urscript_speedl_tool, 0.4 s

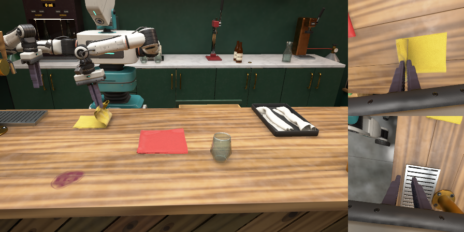R -689 382 1253, 0 100 0, 4 0 -100, 30. L -357 452 1148, 19 98 1, -98 19 -4, 7. Base. Camera 1463, 0 40 91, 100 -1 0

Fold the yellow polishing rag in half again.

speedl(in_tool([0.000, 0.000, 0.000, 0.00, 0.00, 0.00]), a=5) # right
rq_move(195) # right
speedl(in_tool([-0.001, 0.072, -0.002, 0.12, 0.01, 0.00]), a=5) # left
rq_move(240) # left
set_base([0.000, 0.000, 0.000])
